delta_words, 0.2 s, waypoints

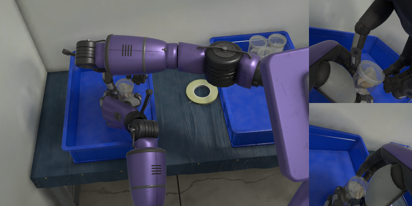R -205 1120 1001, 1 100 -1, 63 0 78, 73, tips 25 31 217, 37 130 219, 6 131 220, -22 127 213, -48 132 192. L -202 1190 989, 15 54 83, 98 0 -17, 69, tips 26 -33 218, 37 -127 220, 8 -128 219, -21 -123 212, -48 -125 191. Camera 2017, -5 78 62, 100 6 0

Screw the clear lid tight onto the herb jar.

R right 2 down 1 away 4 tipaway 0 close 15t515530495i498488498m500492498r500501500l500500500 L left 5 near 3 ccw 2 close 16t507471495i498516497m500511496r500502500l500500500
